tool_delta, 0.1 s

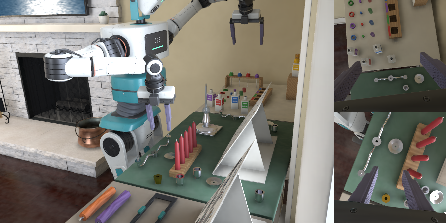R -46 469 1145, 5 97 23, 98 -1 -20, 53. L 403 244 1690, 17 92 36, 91 0 -42, 128. Base. Camera 1426, -2 34 94, 100 5 0

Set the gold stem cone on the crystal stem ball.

R445499507501491500500 L500500500500500500500 B500500500
